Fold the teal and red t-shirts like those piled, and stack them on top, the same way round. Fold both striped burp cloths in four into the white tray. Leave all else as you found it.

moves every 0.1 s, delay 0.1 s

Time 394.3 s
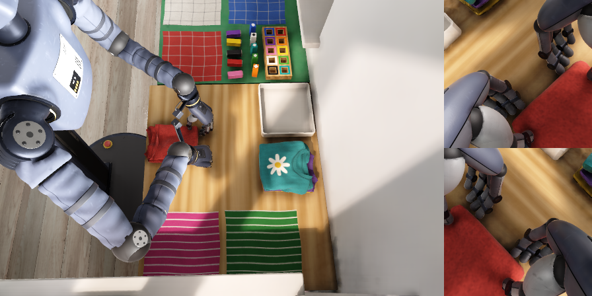C568 R482798363468594511591528530030t515524624i521569626m504569625r487570622l472572609e451717278 L482798390468594488408473528031t515476625i521431625m504430626r488430622l472428609e413754454

R499500500499500502500t500504500i500494500m500497501r500496500l500495500 L499500500501500502500t500494500i500504500m500505500r500505500l500504500
R498501500499500504500t500505500m500496501r500495500 L498500500502500504500l500505500
R499501500499500505500t500505500i500493500m500495500r500495500l500495500 L498500500502500505500t500494500i500505500m500506500r500505500l500505500
R499500500498500505500t500505500i500493500m500494500r500495500l500495500 L499500500501500505500t500495500i500505500m500506500r500505500l500505500
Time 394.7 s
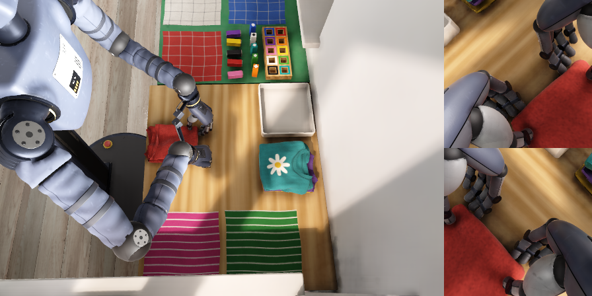C568 R481798363465593511591530530023t515527624i521565626m504567626r487567622l472568609e452717278 L482798390466593489409470528024t515472625i521433625m504434626r488434622l472432609e414754453

R499500501498500505500t499504500i500493500m500494500r500495500l500495500 L499500499501500505500t500495500i500505500m500506500r500505500l500505500e509497500
R498500500498500505500t499505500i500493500m500494500r500495500l500495500 L498500500502500505500t500494500i500505500m500506500r500506500l500505500
R498500500499500505500t500505499i500492499m500494499r500495500l501496500 L498501501502500505500t500494500i500505500m500506500r500506500l501505500e511496503
R498500500499500504500t500506500i500492499m500494500r500495500l501496500 L498501499501500505500t500494499i500505500m500506499r500506500l501505500
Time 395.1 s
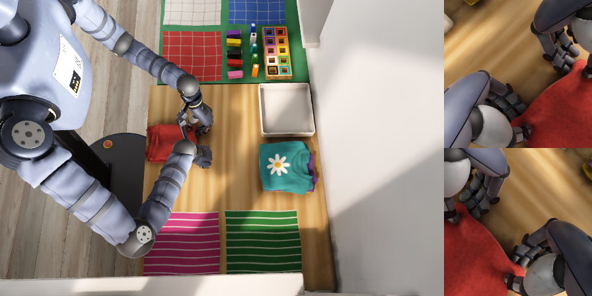C568 R480798363458591508588538529012t515532625i521558626m504560626r487561622l472562609e454716280 L481798390459591491411462527012t515467625i521439625m504441626r488440622l472438609e418753452

R498501500498500504500t500506500i499492499m500494500r500494500l500496500 L499501500502500505500t500493499i500506500m500506499r500506500l500505500e510497501
R498501500498500505500i499492498m500494500r500494500l500496500 L498500499501500505500t500492499i500506500m500506499r500506500l500505500
R499501500499500505500t500505499m500493499r500494500l500496500 L498501501502500505500t500497499i500507499m500506499r500506500l500505500
R499500500499500505500t500504499i500496499m500493499r500494500l500496500 L499500500501500504500i500508499m500507499r500505500l500505500
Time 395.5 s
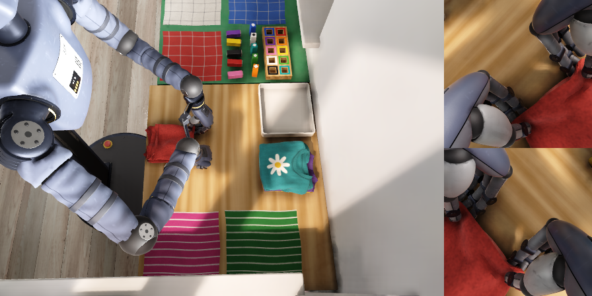C568 R479798363452588506585544528004t515533626i521552626m504553626r487554622l472557609e455716282 L480798390452587493414455526005t515465626i521444626m504446626r488448622l472444609e422751453

Rt501519494i499490496m500496497l500493500 L499500500i500508498m501507499l500505500
R499500500t502531488i498484493m501493495 L499500500500500501500t500492498i499504499m501502499
Rt504540482i497480491m501491494 Lt501479494i499508497m501505497
Lt503467488i498514494m501508495
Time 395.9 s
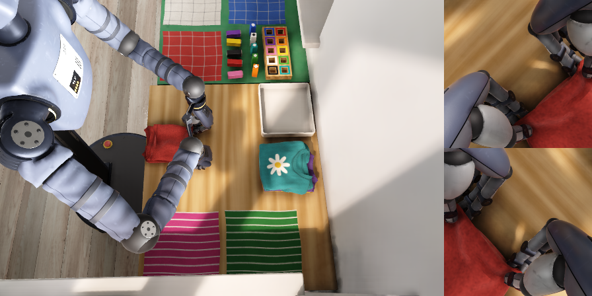C568 R479798363448585505583548527002t515533626i521549625m504551626r487548622l472550609e456716283 L479798390449586494416452526005t515468626i522448626m504449627r487453622l472450609e423751452

Lt504461482i498519491m501511494
Lt504461482
hold
R501497500500500499500 L500497501500500499500
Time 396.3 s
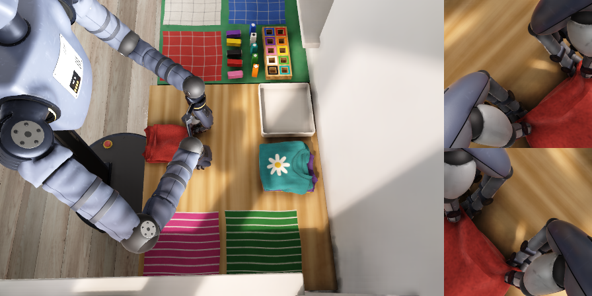C568 R479798363448586505583548527002t515534626i522550626m503552626r487548622l472549609e456716283 L479798390449585494416452526003t515465626i520447626m506448627r488453622l472451609e423751452

R502491500501499497500 L500491501499499497500i499520491m499513494
R503485499502498494500e500491492 L500485500499499495500
R502481499502498493500 L501482500499499493500i499521491m500513493
R502479499502499493500 L501480499498499493500t504461482
